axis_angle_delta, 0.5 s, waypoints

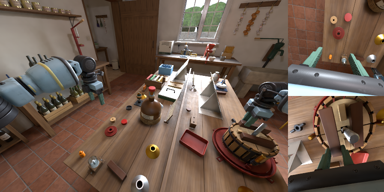R 529 -574 213, -1 -1 -100, -91 42 0, 29. L 612 271 301, 0 1 -100, -50 -87 0, 76. Base. Camera 168 0 636, 83 0 -57, 0 -100 0

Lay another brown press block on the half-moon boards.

right position: -0.3 0.1 -1.0; rotation: 0.03 0.00 -1.00 0.5; gripper: 0.1
left position: 0.0 0.0 0.0
